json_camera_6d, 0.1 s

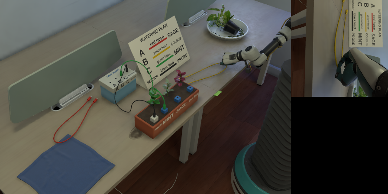R 514 -209 2120, -1 17 99, -100 1 -1, 0, tips 18 35 107, 19 49 108, 7 46 62, -10 43 56, -22 42 51. Base. Camera 1296, 0 -74 -68
{"arm": {"position": [0.514, -0.209, 2.120], "rotation": [0.015, 0.986, -0.166, -1.000, 0.014, -0.011], "gripper": 0.000, "thumb": [0.018, 0.035, 0.107], "index": [0.019, 0.049, 0.108], "middle": [0.007, 0.046, 0.062], "ring": [-0.010, 0.043, 0.056], "little": [-0.022, 0.042, 0.051]}, "base": [0.000, 0.000, 0.000]}

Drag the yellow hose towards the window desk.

{"arm": {"position": [0.549, -0.227, 2.143], "rotation": [-0.026, 0.986, -0.167, -0.999, -0.022, 0.027], "gripper": 0.000, "thumb": [0.019, 0.044, 0.103], "index": [0.022, 0.042, 0.103], "middle": [0.007, 0.046, 0.062], "ring": [-0.010, 0.043, 0.056], "little": [-0.022, 0.042, 0.051]}, "base": [0.000, 0.000, 0.000]}
